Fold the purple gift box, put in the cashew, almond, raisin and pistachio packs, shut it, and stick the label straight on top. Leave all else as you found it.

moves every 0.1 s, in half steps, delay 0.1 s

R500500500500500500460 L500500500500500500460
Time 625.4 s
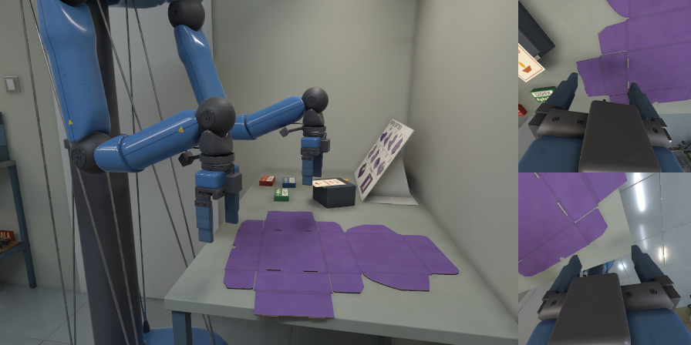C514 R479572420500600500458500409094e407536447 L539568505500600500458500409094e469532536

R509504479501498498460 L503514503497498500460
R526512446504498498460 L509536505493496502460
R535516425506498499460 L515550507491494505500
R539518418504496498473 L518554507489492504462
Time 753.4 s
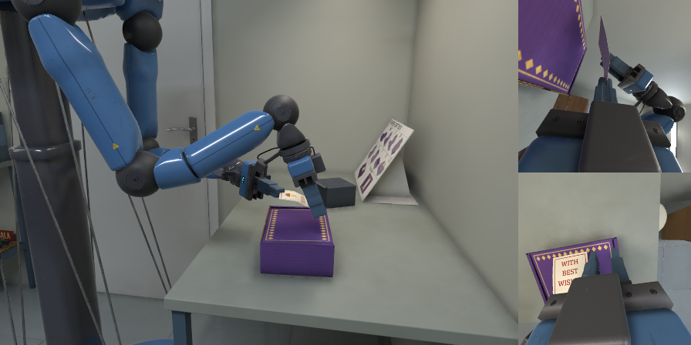C514 R532567433537593495488500401025e437544430 L512563455561510422514401499000e406550538

L498522499
R501502506 L498544499
R506510531 L498544499
R511518556 L499532502
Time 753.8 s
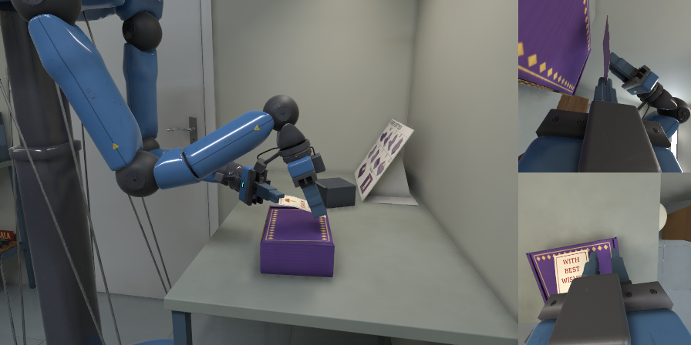C514 R532568434537593495488500401025e437544430 L512567455561510422514401499000e406550538

R514524568 L496526502
R514526568 L493526502
R510540552 L492526501
R506552533 L493522499
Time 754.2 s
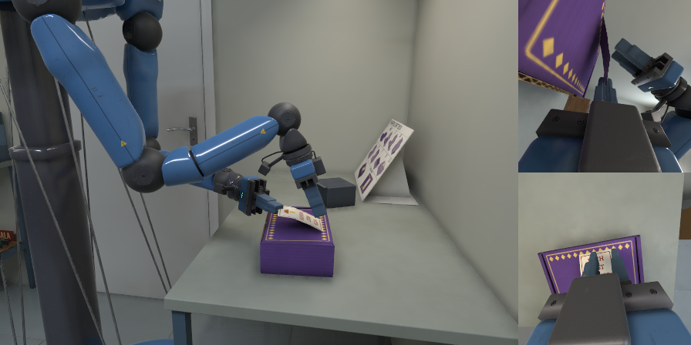C514 R535573447537593495487500401025e439543435 L511574455561510422514401499000e407550538

R500546516 L496514499
R499530504
R500514500
hold
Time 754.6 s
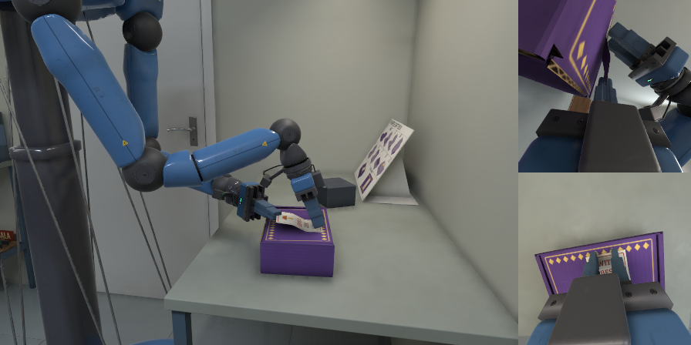C514 R536581452537593495487500401025e438543436 L510577455561510422514401499000e407550538

hold
L500498500500500500514
hold
hold
hold
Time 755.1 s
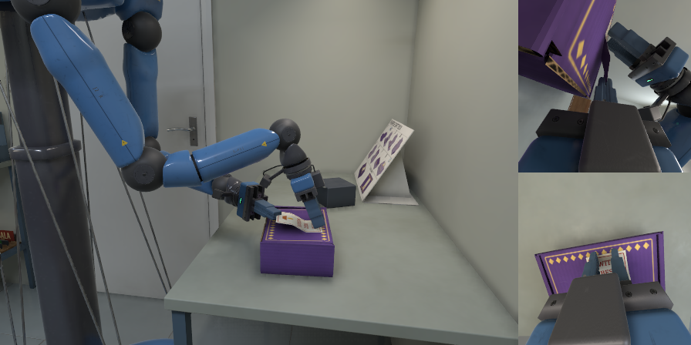C514 R536581452537593495488500401025e438543436 L510577455562510422514401499000e407550538

hold
L500500500
hold
hold
